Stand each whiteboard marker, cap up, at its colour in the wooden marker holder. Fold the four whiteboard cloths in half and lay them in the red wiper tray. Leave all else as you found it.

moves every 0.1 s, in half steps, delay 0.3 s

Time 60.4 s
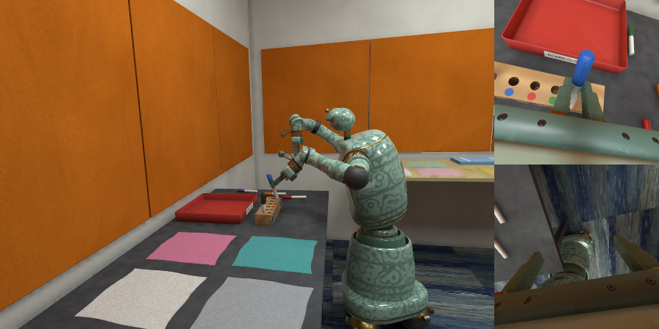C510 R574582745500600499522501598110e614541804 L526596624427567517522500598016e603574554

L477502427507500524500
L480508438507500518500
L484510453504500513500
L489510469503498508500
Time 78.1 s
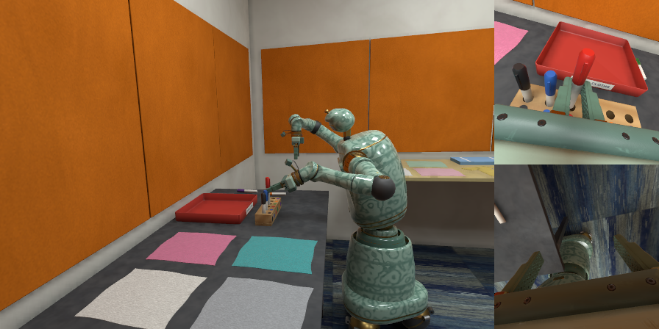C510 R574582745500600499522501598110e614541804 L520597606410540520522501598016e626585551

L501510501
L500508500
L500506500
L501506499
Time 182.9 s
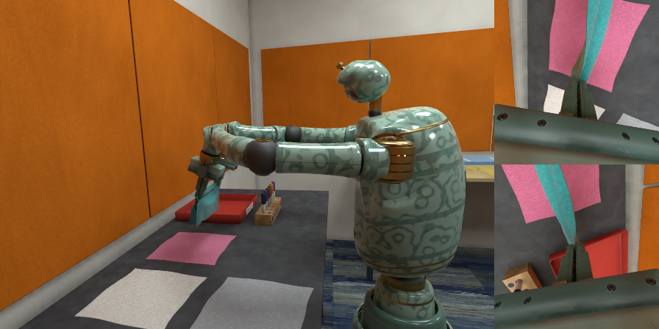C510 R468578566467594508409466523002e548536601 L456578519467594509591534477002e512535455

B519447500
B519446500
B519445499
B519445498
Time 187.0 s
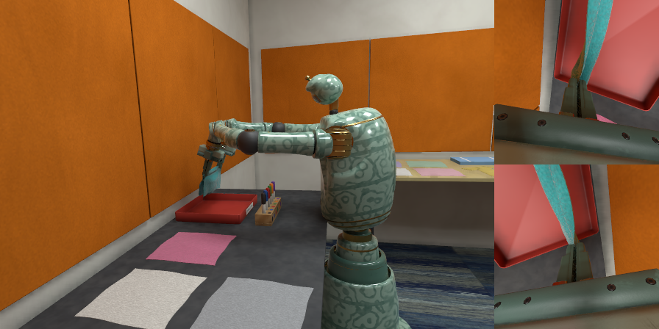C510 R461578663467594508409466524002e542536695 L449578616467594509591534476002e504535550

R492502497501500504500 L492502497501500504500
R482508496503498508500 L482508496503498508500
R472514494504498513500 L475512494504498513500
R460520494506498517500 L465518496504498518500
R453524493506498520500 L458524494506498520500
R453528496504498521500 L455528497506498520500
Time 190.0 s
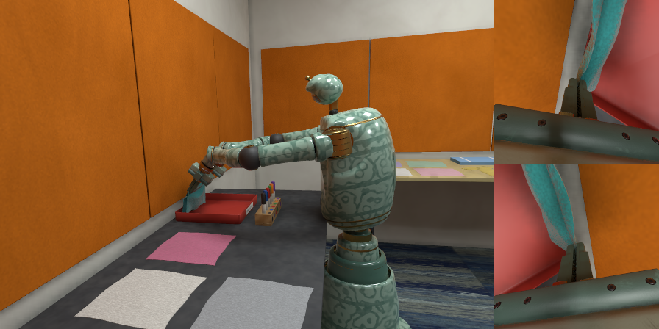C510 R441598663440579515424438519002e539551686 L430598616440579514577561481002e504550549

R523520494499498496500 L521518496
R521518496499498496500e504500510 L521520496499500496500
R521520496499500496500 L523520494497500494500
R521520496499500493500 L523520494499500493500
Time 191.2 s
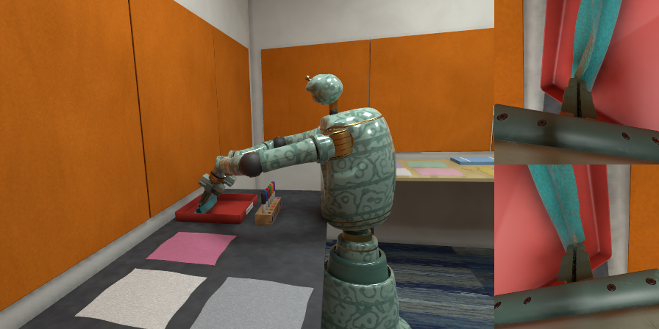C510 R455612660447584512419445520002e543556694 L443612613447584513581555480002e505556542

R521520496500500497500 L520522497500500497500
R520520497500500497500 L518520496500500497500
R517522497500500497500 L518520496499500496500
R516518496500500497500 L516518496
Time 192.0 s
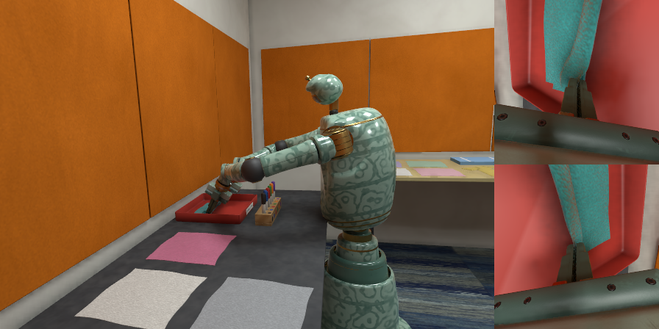C510 R463621658451586512416449520002e546561696 L451622611451586512584550480002e506560540

hold
hold
hold
R504498499 L503500500
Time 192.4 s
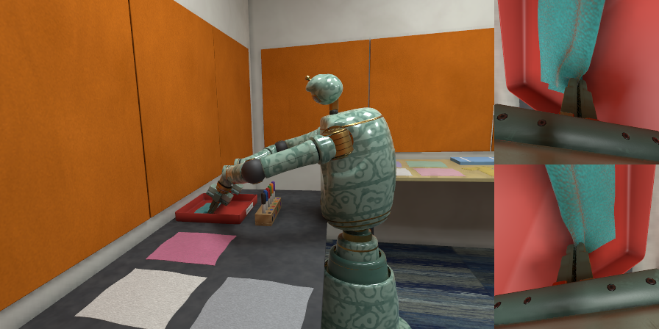C510 R464623658451587511416450520002e546562696 L452623610451586512584550480002e506561539

R507498499 L507500499
R511500497 L514498497
R518500496 L518498496
R524498496 L523500494
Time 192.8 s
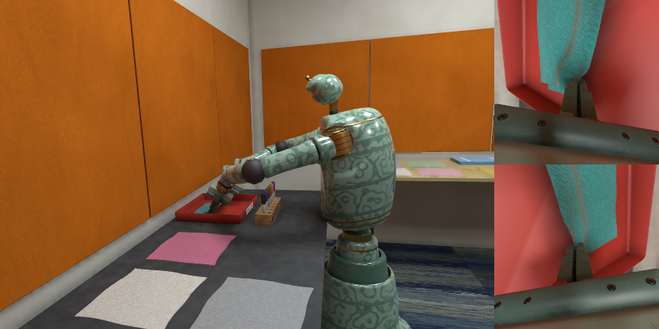C510 R464623658451587511416450520002e546562696 L453623610451586512584550480002e506561539

R527498493 L527500493
R525498494 L525498494
R520498497 L520498494
R514500497 L514498497
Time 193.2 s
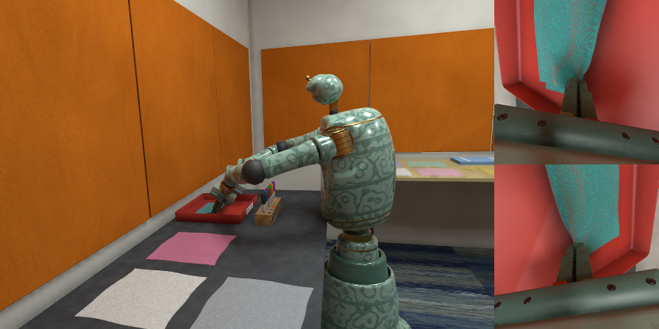C510 R468623657451587511416450520002e547562699 L457623610451586512584550480002e506561537

R508500497 L508500497
L504500499
hold
hold
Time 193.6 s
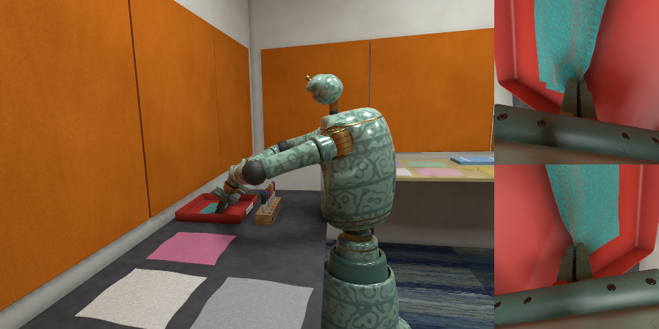C510 R472623656451587512416450520002e549562701 L461623609451586512584550480002e507561535

hold
hold
L500496500
hold
L500498500
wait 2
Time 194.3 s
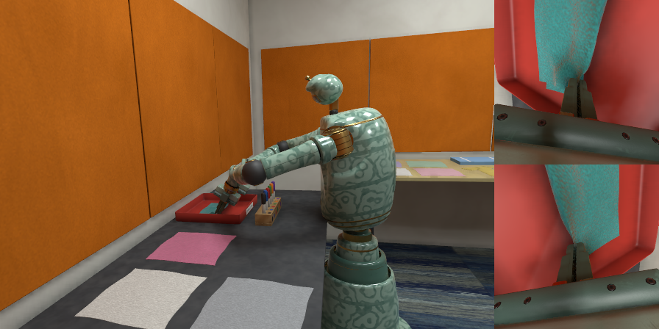C510 R472623656451587512416450520002e549562701 L461623609451586512584550480002e507561535

R501498499500500500510 L501500499500500500510
hold
hold
hold
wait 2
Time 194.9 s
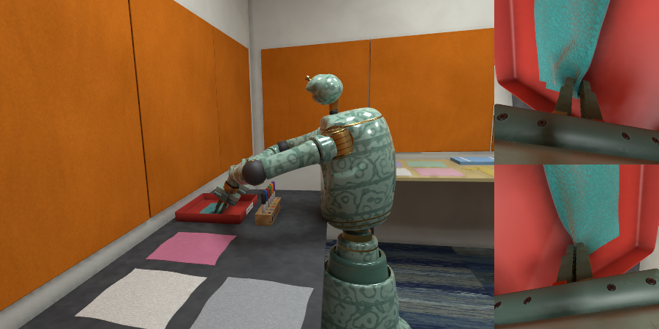C510 R472623656451587512416450520002e549562701 L461623609451586512584550480012e507561534

hold
hold
hold
hold
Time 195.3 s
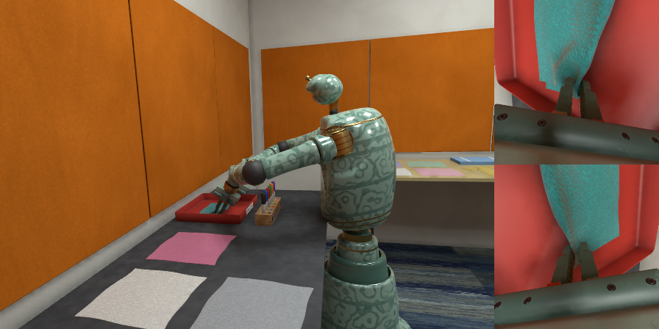C510 R472623656451587512416450520012e549562701 L461623609451586512584550480012e507561534

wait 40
R501500501500500500510 L500498500500500500510
R500498500
R500496500500500500508 L501496501500500500511
R501494499 L503492500
R504490499 L504490499
R507484499e499486504 L506486497
R510480499 L508480497
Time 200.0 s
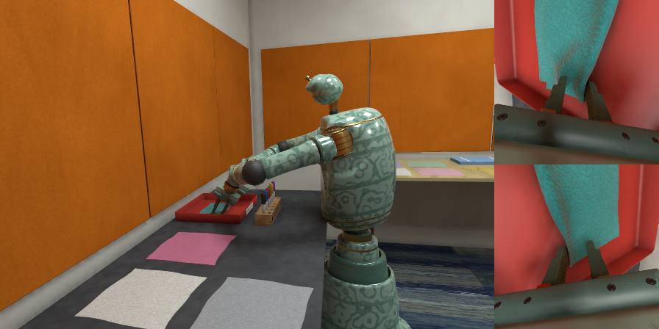C510 R472623656452587511416450520030e549562701 L461623609451586512584550480030e507561535

R513474499 L513472499
R514466497500500500508 L516466496500500500508
R517458494 L517460494
R520452494500500500517 L520454494499500499509e494468489
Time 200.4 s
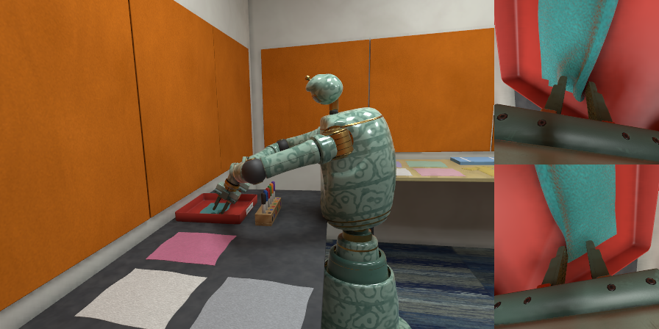C510 R474620655451587511416450520030e549560702 L462620608451586512584550480030e506560533

R518448496 L520448494e494462492
R517446497500502500508 L518444496500500500508
R516444496 L516444496
R513450496 L513454496
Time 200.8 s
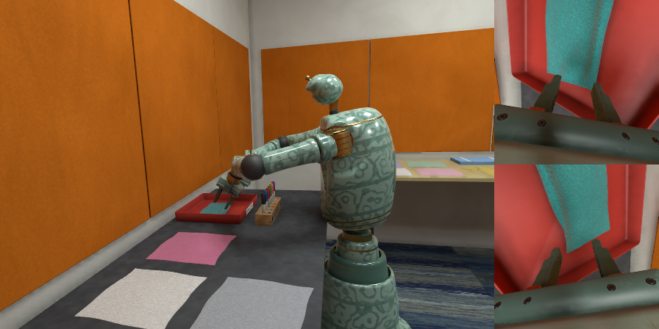C510 R477611655451587511416450520048e549555705 L465611607451586512584550480047e506554531

R507470499 L507470499
hold
hold
hold
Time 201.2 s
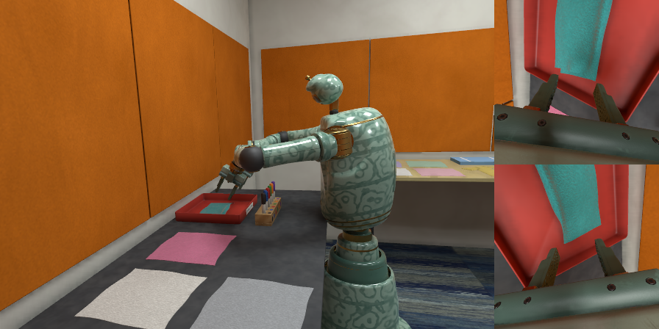C510 R480599654451586512416450521056e549549706 L469600607451586512584550480055e505547529

hold
B500504500
B500512500
B500520500
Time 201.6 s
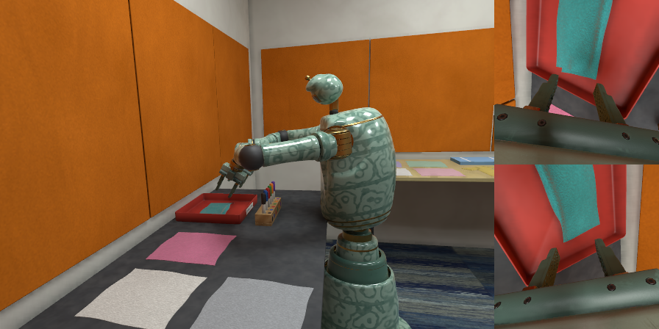C510 R481598654451587512416450521056e549548706 L469598607451587512584550480055e505547529

B499527500
B499535500
B499542500
B499547500
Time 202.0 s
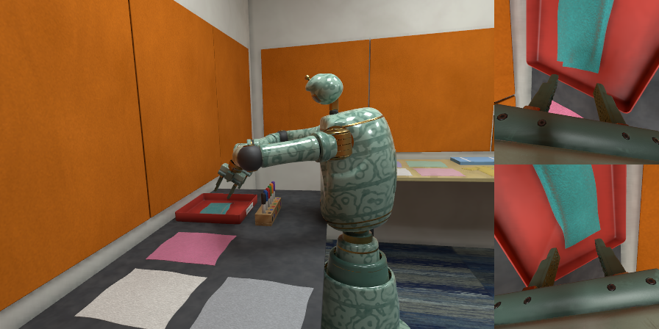C510 R479598648451587512416450521056e548548702 L467599601451587512584550480055e504547524

B499552501
B499555501
B499559500
B499562500
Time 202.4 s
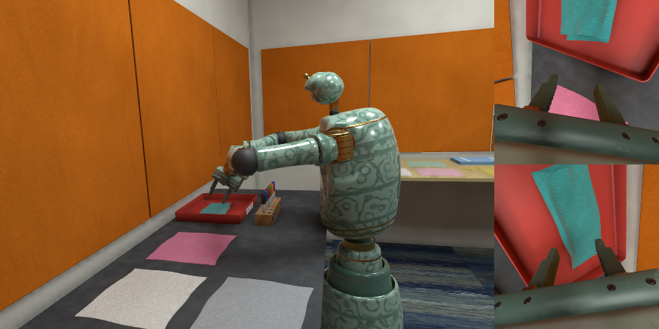C510 R475598632451587512416450521056e544548684 L464599585451587512584550480055e500547507

B499562500
B499561500
B499560500
B499558500
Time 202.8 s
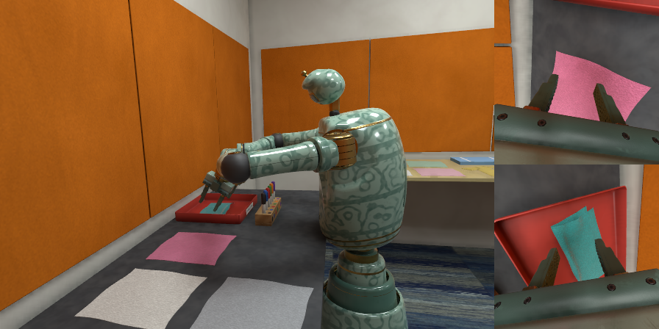C510 R469598606451587512416450521056e538548659 L458598559451587512584550480055e494547481

B499555501
B499550501
B500545500
B500539500
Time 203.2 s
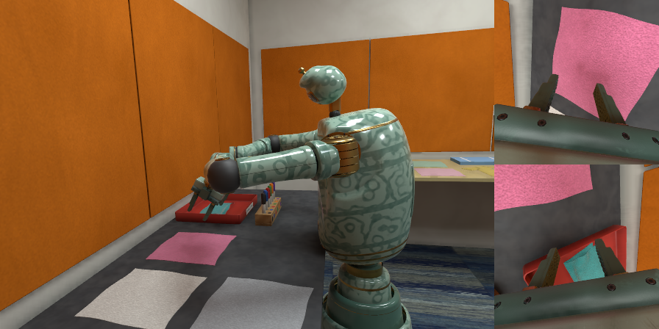C510 R462598577451587512416450521056e531548633 L450599530451587512584550480055e487547455

B499532500
B499524500
B500517500
B500509500
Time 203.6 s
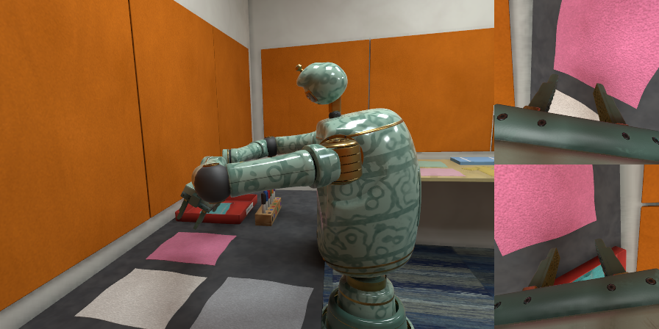C510 R458598560451587512416450521056e526548613 L446599513451587512584550480055e482547435

hold
hold
hold
hold
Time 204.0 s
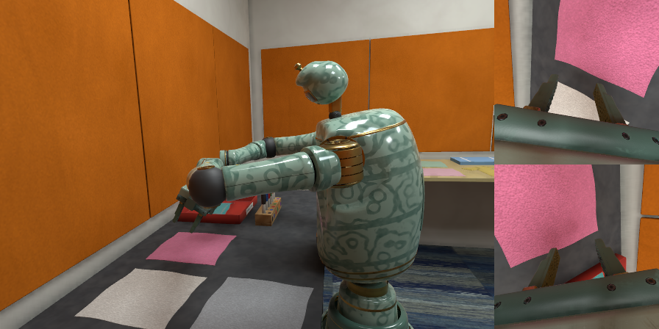C510 R456598552451587512416450520056e524548605 L444599505451587512584550480055e481547428

hold
R501502501499500499500 L501502501499500499500
R501506501499500496500 L501506501499500496500
R499514501499500490500 L499514501499500490500
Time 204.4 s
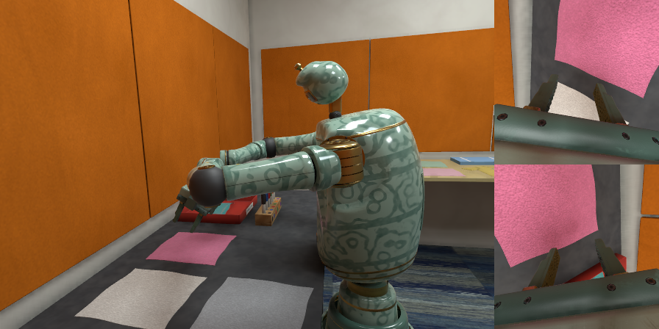C510 R456598552451587512416450521056e524548605 L444599505451587512584550480055e481547428

R499522501497500486500 L497520503497502486500
R497528503494502483500 L496528504494502483500
R499534504494502480497 L496534504494500480500
R499538504494500477500 L497536506494500477500
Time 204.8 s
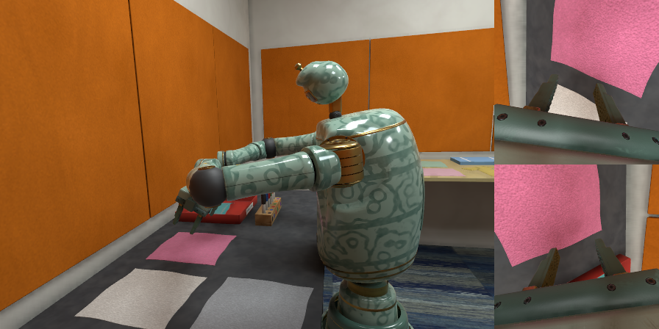C510 R456601553456589511413455521056e524548605 L444601506456589511587545479055e480547429

R497538503494500477500 L496536504494502477497
R499536501494502477500 L494534506494502477500
R499536504494502477500 L494534506494502477500
R499536504494502477500 L496536504493502479500
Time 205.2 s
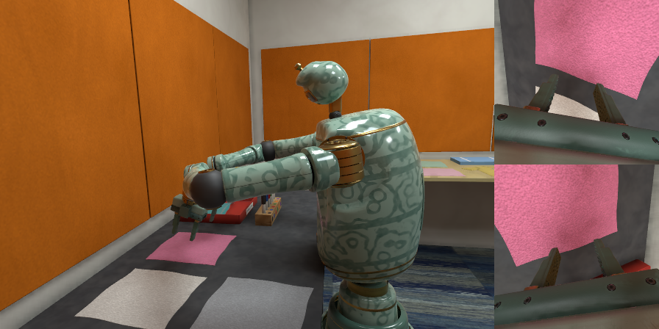C510 R455609554471596507407470523053e522551602 L443609507471596507593529477055e480550434

R499534504494502477500 L496534504493500479500
R499530504497500480500 L496528504494500480500
R499522504497500486500 L497522503497502486500
R500514500497502492500 L500514503497500492500
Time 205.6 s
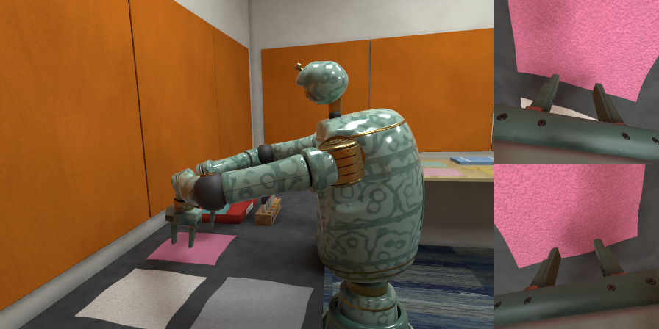C510 R454617554489599503404489526053e520555596 L442617508489599503596511474053e480553441

R501506499497500494500 L501506501499500496500
R501502501500500497500 L500502500
L500500500500500500500
hold
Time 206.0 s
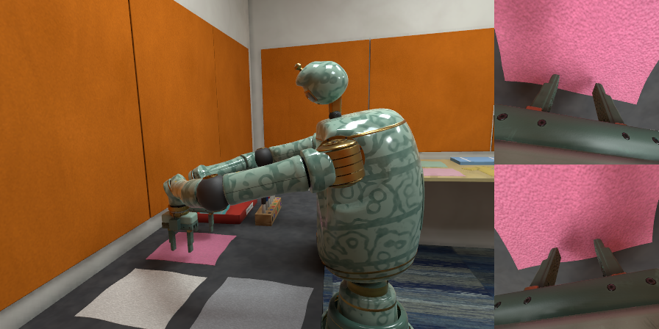C510 R454622555499600500403499526053e517557590 L441622509500600500597500474052e481556449

hold
R500502500 L500502500
R499506501 L499508499
R497514503500498500500 L499516499
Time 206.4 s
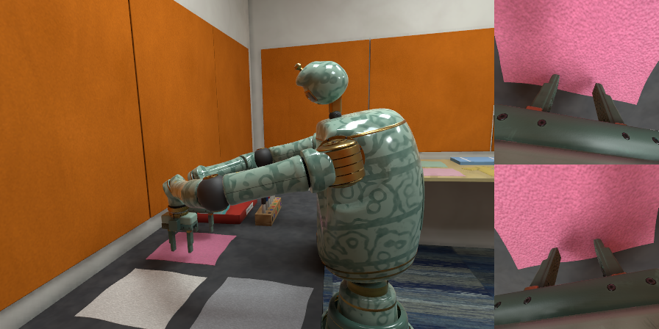C510 R454622555500600500404500526053e517558589 L441622509500600500596500474052e481556449

R496520504 L497522500500498500500
R497518503 L499518501
R499510501 L500510500
L501504499
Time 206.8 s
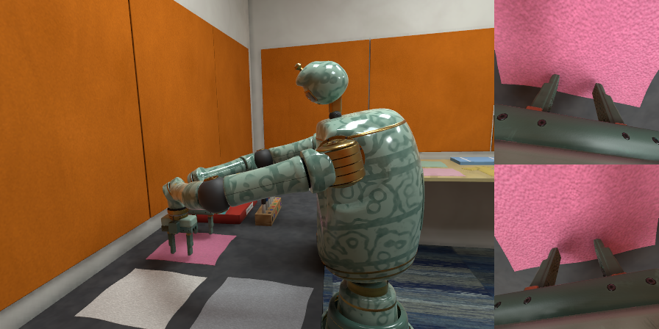C510 R453624556500600500403500526053e517559588 L441625508500600500597500474052e481558450

hold
hold
R500500500 L500500500
R500502500 L500502500
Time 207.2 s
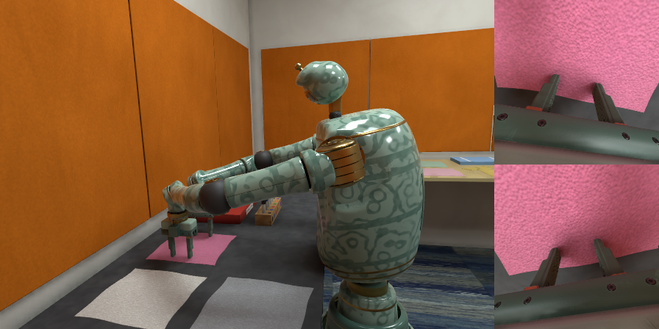C510 R453627556500600500403500526053e517560587 L440627508500600500597500475052e482559451

R501504499
R501504499 L501504499
R503504500500500500497 L501504499
R503506500 L500504500500500500497
R500506500500500500495 L500506500500500500493
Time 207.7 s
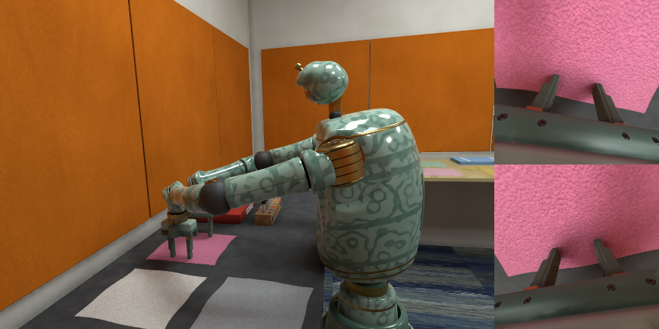C510 R453627556500600500403500526053e517560587 L440628508500600500597500475052e482560451

R500504500
R500506500500500500493 L500506500500500500493
hold
R500504500500500500493 L500504500500500500493
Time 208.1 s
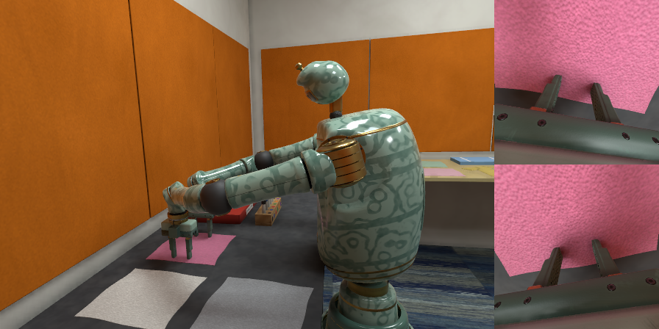C510 R453627556500600500403500526047e517560587 L440628508500600500597500475046e482560451

hold
R500506500500500500493 L500504500500500500493
hold
R501504501500500500493 L500504500500500500494
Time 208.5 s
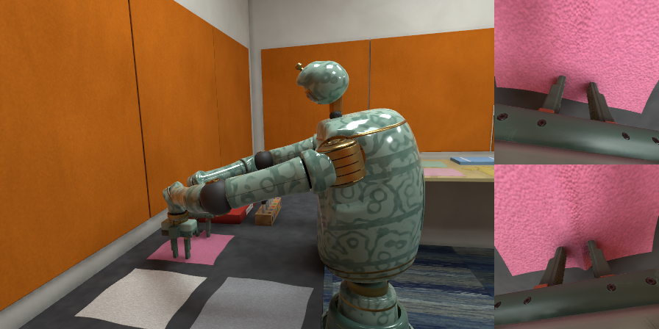C510 R453627556500600500403500526035e517561587 L440628508500600500597500475034e482560451

hold
R501506501500500500493 L500504500500500500493
hold
R500506500500500500494 L501504499500500500493
